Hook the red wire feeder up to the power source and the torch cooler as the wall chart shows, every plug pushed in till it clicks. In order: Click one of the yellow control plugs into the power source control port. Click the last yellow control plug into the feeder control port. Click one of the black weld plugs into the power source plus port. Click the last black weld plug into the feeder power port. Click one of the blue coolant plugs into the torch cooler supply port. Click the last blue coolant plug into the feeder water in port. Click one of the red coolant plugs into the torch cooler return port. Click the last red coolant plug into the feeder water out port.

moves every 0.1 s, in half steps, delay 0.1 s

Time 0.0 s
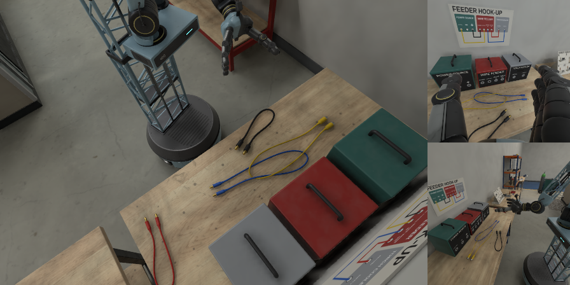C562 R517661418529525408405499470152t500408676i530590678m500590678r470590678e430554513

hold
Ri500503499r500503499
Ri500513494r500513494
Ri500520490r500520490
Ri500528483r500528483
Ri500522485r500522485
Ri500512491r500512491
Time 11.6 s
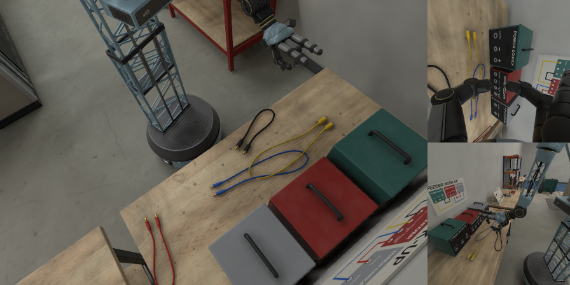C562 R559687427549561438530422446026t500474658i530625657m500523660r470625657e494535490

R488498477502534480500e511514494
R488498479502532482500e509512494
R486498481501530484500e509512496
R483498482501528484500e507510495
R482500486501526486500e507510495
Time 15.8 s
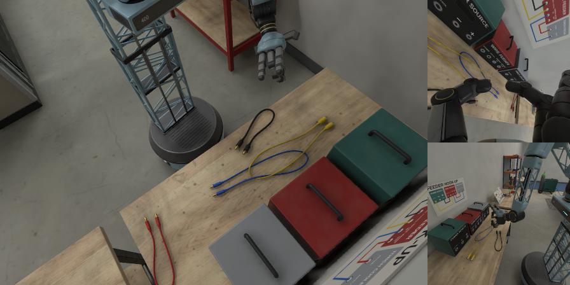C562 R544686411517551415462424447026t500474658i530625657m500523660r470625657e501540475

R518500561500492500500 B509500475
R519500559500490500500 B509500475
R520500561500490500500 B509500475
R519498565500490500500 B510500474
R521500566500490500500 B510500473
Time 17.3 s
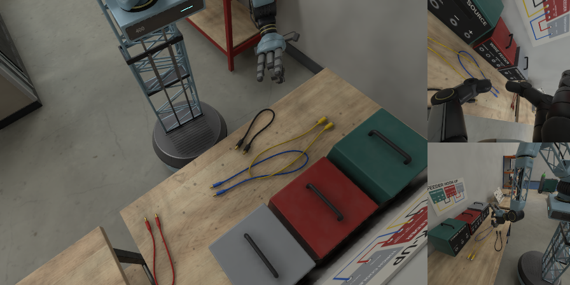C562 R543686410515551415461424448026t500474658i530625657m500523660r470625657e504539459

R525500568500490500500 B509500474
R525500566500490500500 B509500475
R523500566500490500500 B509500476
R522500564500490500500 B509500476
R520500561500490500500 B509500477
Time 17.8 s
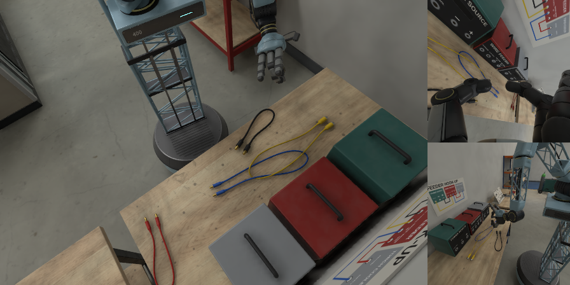C562 R544686411515551415461424448026t500474658i530625657m500523660r470625657e506539455

R521500559500490500500 B508500478
R521500559500490498500 B508500479
R519500555500492500500 B507500479
R519500555500492500500 B507500480
R520500551500492500500 B507500482
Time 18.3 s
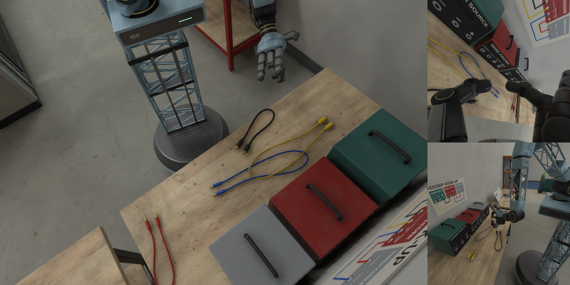C562 R544686411516551415461424447026t500474658i530625657m500523660r470625657e507540451

R518500551500492500500 B507500483
R517498546500492500500 B506500484
R514500542500494500500 B505500485
R514500540500494500500 B505500487
R515500538500494500500 B505500488
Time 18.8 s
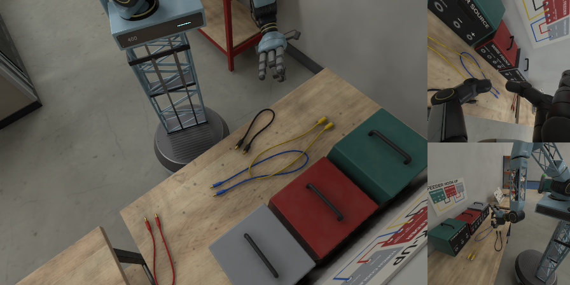C562 R545686412516551415462424447026t500474658i530625657m500523660r470625657e507541448

R514498533500494500500 B504500489
R510500531500494500500 B504500490
R509500528 B503500492
R509500524500496500500 B503500493
R508500520500496500500 B502500495
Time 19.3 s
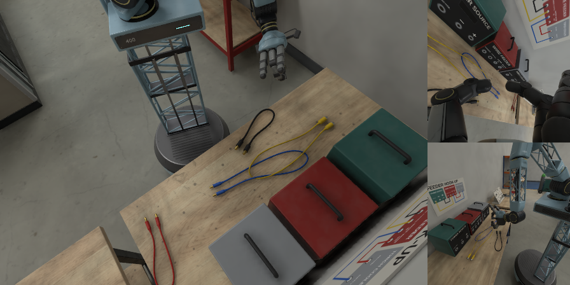C562 R546686414517551415462424447026t500474658i530625657m500523660r470625657e508541446

R505500517 B502500496
R503500513500498498500
R504500509500498498500
R505500507500498500500
R503498507
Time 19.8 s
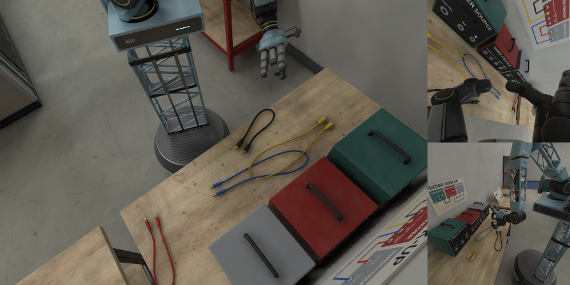C562 R547686415519550416462424446026t500474658i530625657m500523660r470625657e509542446

hold
R500500500
hold
hold
hold
R519514498498486508500
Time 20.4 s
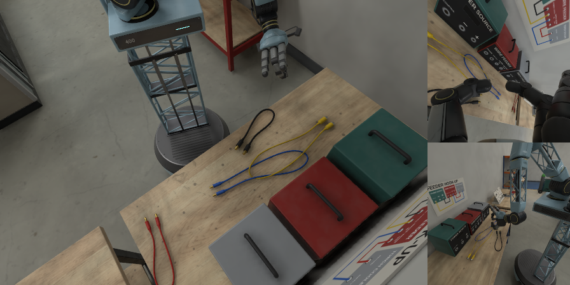C562 R548686416519550416463424446026t500474658i530625657m500523660r470625657e509542447

R540532494497468516500
R559548492492448527500
R567554489487432534500
R569554492484422538500
R567550491482418539500
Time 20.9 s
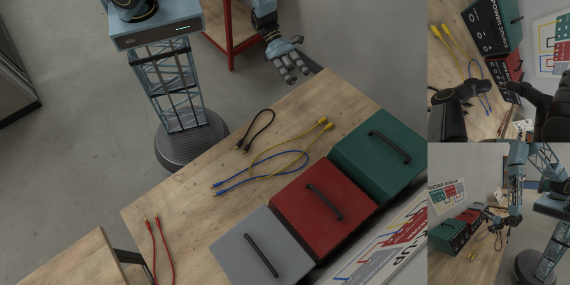C562 R560696414539551423501417445026t500474658i530625657m500523660r470625657e513547446

R563548492480416539500
R559546492478414536500
R555544493477412534500
R553542492473412533500
R551542492471414531500
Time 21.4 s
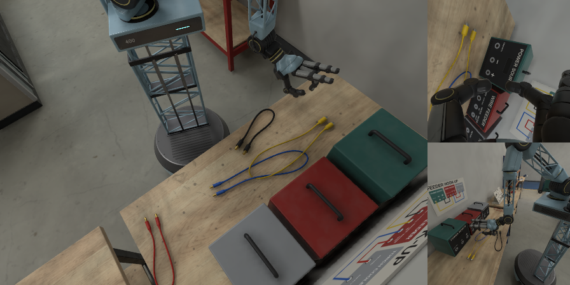C562 R576708413567557452557420483026t500474658i530625657m500523660r470625657e515553441

R551538492472416527500
R546538493473418523500
R544534493471420521500
R542534492472424517500
R540532492472428515500
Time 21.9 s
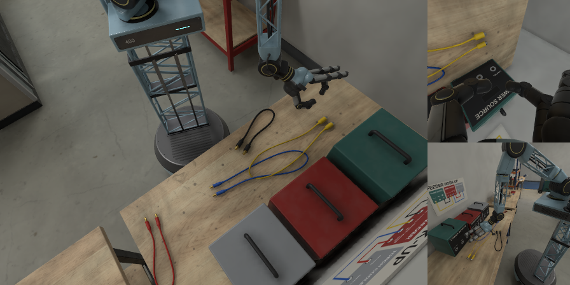C562 R589718412575565487563438547026t500474658i530625657m500523660r470625657e516559433

R538532491475432513500
R536526493478436510500
R532526494478442508500e487532444
R532524494478446506500e490532451
R532526492478446506500e508536481
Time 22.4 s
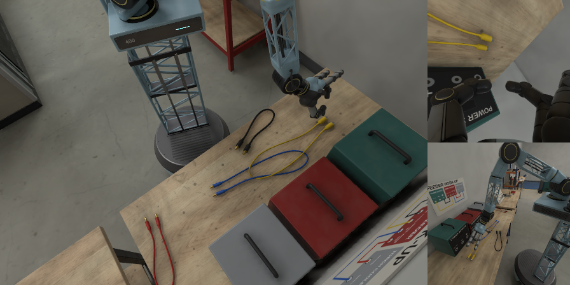C562 R598726412568572512530457585026t500474658i530625657m500523660r470625657e515566423

R534526493480444506500e532540523
R533530497480444506500e552548557
R535536497476440505500e555560562
R537548497473432503500e551580549
R538562493471424502500
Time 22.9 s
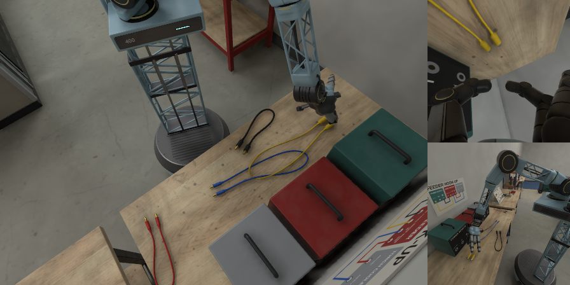C562 R606734411554579529485475596026t500474658i530625657m500523660r470625657e523578428

R536578495471420502500
R527586497475430503500
R516582499484454501500
R506566499492480500500
R500546498496496499500
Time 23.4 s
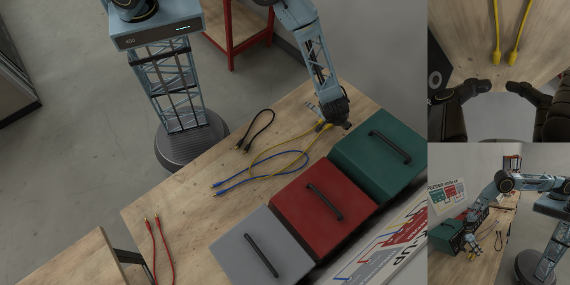C562 R613754410533586538435491576026t500474658i530625657m500523660r470625657e532605434

R498526500
hold
hold
hold
R500500500
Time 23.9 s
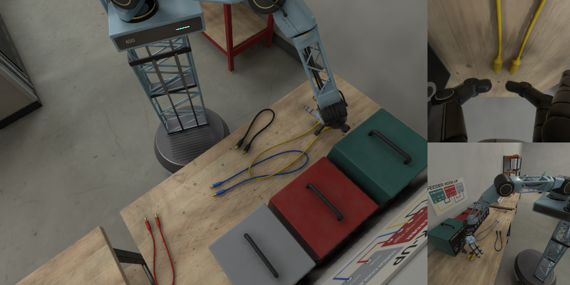C562 R612758410533586538435492576026t500474658i530625657m500523660r470625657e532611434

hold
R495510493
R487520483500502500500
R482528478500504500500
R484528478
R489532485500502500500
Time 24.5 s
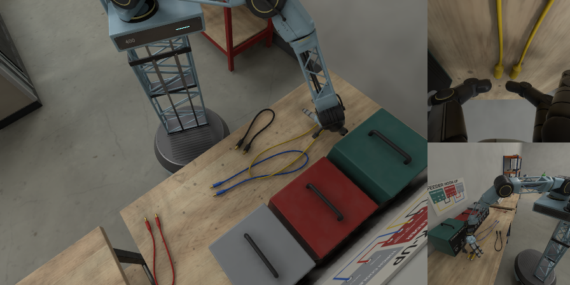C562 R611762407534587537436492577026t500474658i530625657m500523660r470625657e532613432

R493540493
R498532498
hold
R500500500
hold
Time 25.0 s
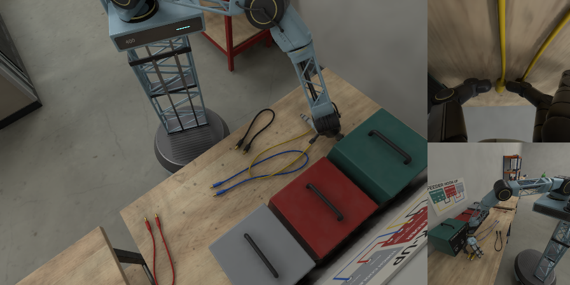C562 R609769405534587537437492577026t500474658i530625657m500523660r470625657e531620430

R500502500
R500502500
hold
hold
hold
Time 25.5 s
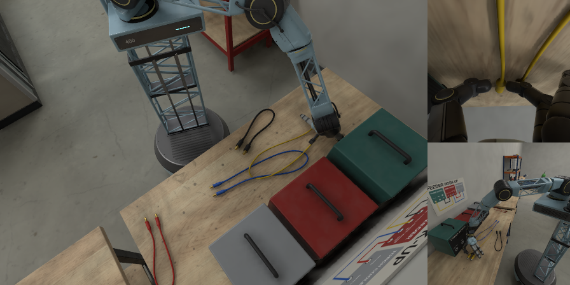C562 R609770405534587537437492577026t500474658i530625657m500523660r470625657e531620430

hold
hold
hold
hold
hold
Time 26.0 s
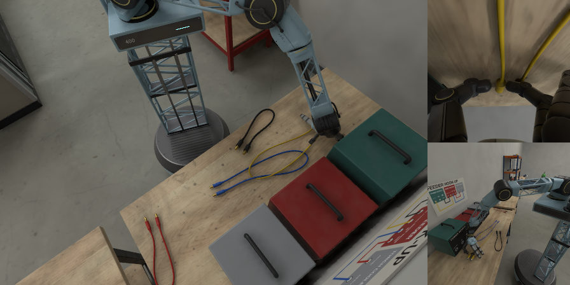C562 R609770405534587537437492577026t500474658i530625657m500523660r470625657e531620430

hold
hold
hold
hold
R500502502t500504500m500496500
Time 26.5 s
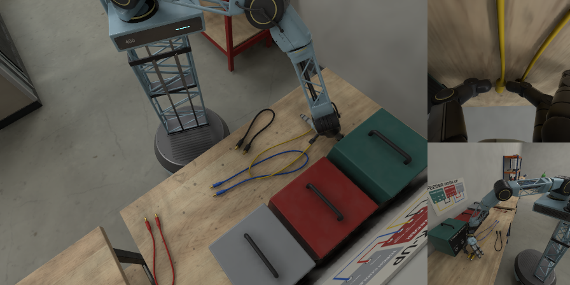C562 R609770405534587537437492577026t500474658i530625657m500523660r470625657e531620430

R502506502t500505500m500495500
hold
Rt500504500m500495500
Rt500503500m500495500
Rt500499500m500499500
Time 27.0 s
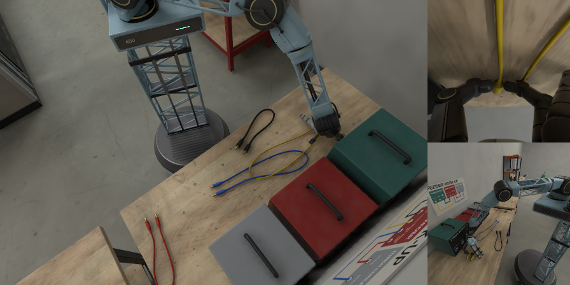C562 R610770406534587537437492577017t500479658i530625657m500519660r470625657e531621430

Rt500501498i500498502m500496497r500498502
Ri500497503m500496497r500497503
Rt500504498m500495498
Ri500497502r500497502
Ri500498502r500498502
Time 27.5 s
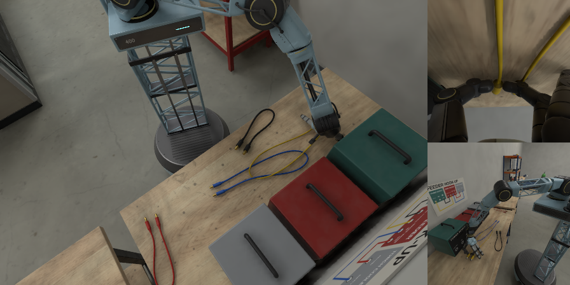C562 R609770406534587537437492577015t500478658i530622659m500517659r470622659e531621430

hold
Ri500496503r500496503
Ri500498501r500498501
hold
Ri500497502r500499501
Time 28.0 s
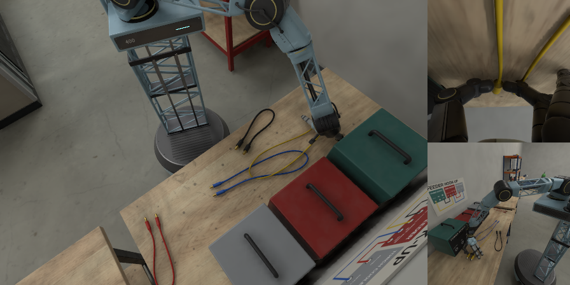C562 R609770406534587537437492577015t500479658i530619662m500517660r470617663e531621430

hold
R500486500
R500460500
R502440500498508502500m500495498
R500438500495520505500i500499501m500494498
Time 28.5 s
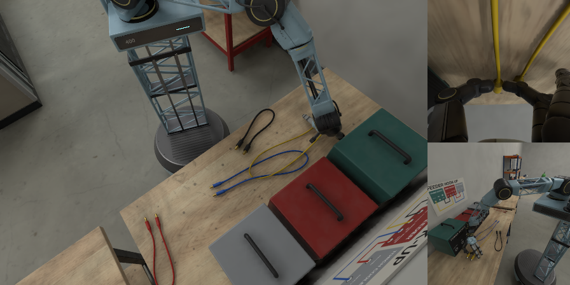C562 R610766406534587537437492577014t500479658i530616663m500517660r470617664e531618431

R500452502494532507500t500504498i500498502m500493497
R502466502494542509500t500505498i500497502r500499501
R502476502496546509500i500497502m500492496
R504480503496548507500t500506497i500497502m500491496
R502482502497548505500t500507497i500498502m500490495r500500499
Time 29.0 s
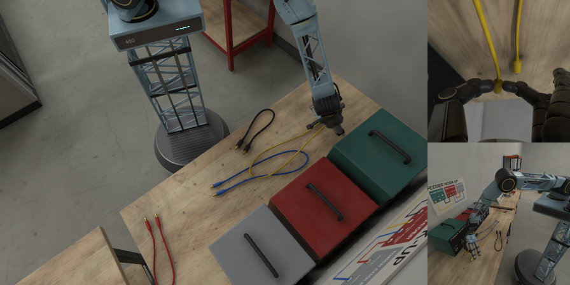C562 R610756405538590521466492594014t500479658i530613666m500516660r470616664e533602439

R504482503499548504500i500497502m500489495
R504484503500548502500t500508496i500497502m500488494r500500499
R504484503500550502500r500494504
R504484503498550502500t500509495i500497501m500487493
R505486505498548500500
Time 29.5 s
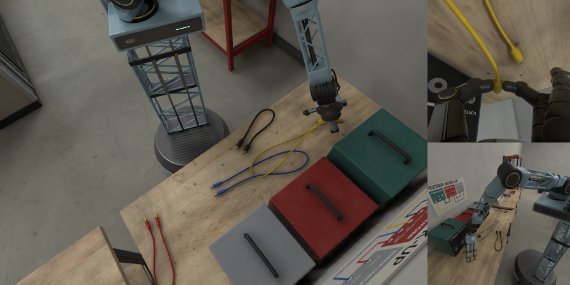C562 R611752405541591504508492599013t500479658i530610668m500516660r470613666e534594448

R509488506498548498500t500510494i500497502m500485492r500494504
R513494507498548498500
R515500505499548496500t500511494i500497502m500484492r500495503
R516506503497548495500
R515508497495548493500t500512493i500496502m500483491r500497502
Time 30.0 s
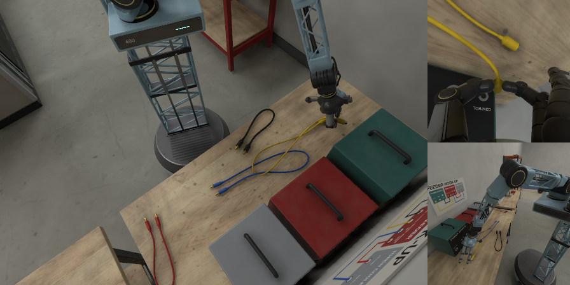C562 R614750406541590486548492587013t500479659i530605671m500516660r470605671e535591457

R515510495491548492500t500513493m500482490r500497502
R517518489491540492500t500513492i500497502m500481489r500497502
R524526482493528494500
R522530472496514497500t500514491i500497502m500480488r500498501
R520524471
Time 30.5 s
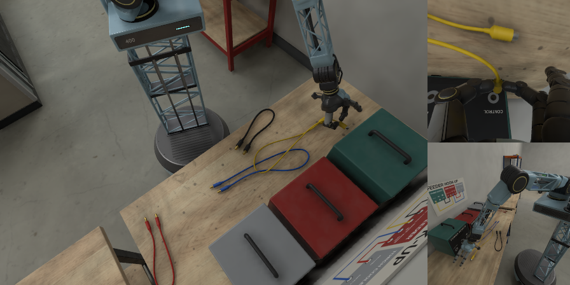C562 R618755403537587468574493567013t500479659i530602673m500516660r470602673e537598461

R510516482t500515491i500496502m500479487r500498501
R507506495m500478487r500497501
hold
Rt500516490i500497501r500497501
Rr500497501
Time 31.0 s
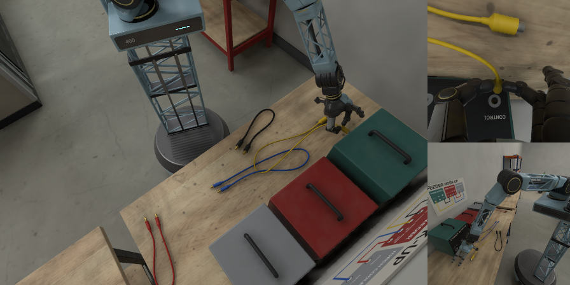C562 R620758400538587468574493567013t500479659i530598675m500516660r470598675e536602451

hold
hold
R502484488498502500500
R507470477
R509472477
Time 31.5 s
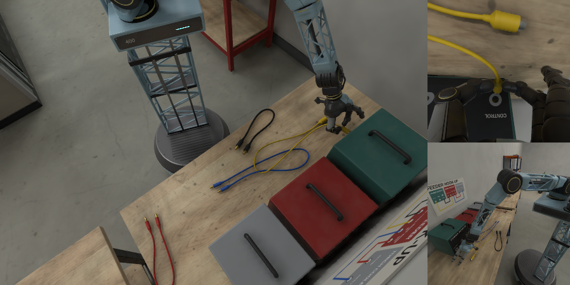C562 R621756398538586467574494567013t500479659i530595676m500516660r470595676e536601451

R506488483500502500500
R506500491
R507500493
R506500493
R504498491
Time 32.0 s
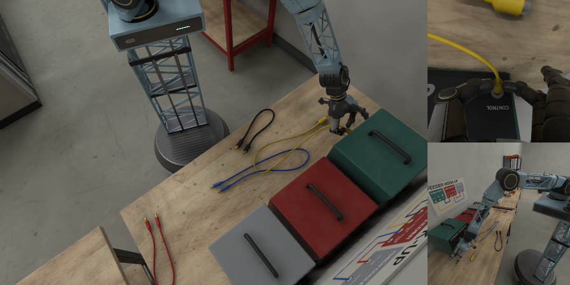C562 R623754395537586466575494566013t500479659i530595676m500516660r470595676e534600444

R504498493
R503498495
R505498495500498500500
R509498496500496500500
R511498498500496498500
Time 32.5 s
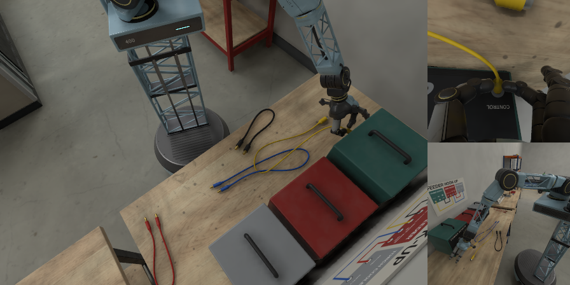C562 R624754394537587467574494567013t500479659i530595676m500516660r470595676e533600441

R510498502500494498500
R510498502
hold
hold
hold
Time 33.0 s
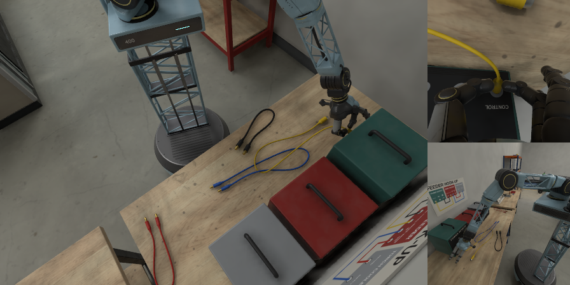C562 R624754394539586468573493568013t500479659i530595676m500516661r470595676e533601440

hold
R508498502
R512496502
R514496501
R515494495500498500500
R514496493
R514496491
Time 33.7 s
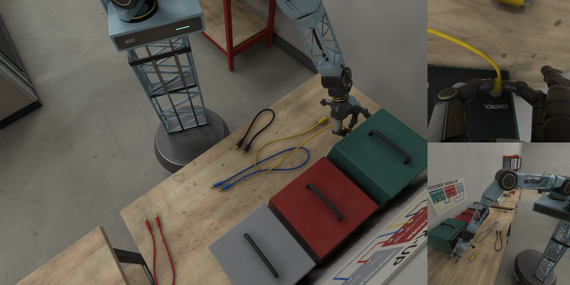C562 R625754394538587467573493568013t500479659i530595676m500516661r470595676e533601439

R516498491
R517498489
R517496489
R516496491
R514498493
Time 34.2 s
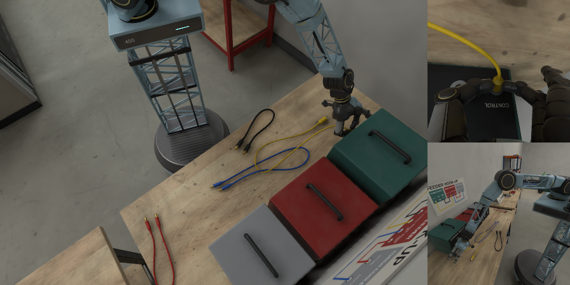C562 R626754392538587467573493568013t500479658i530595676m500516661r470595676e532602435

hold
R508500502
R503500507
hold
R503500507
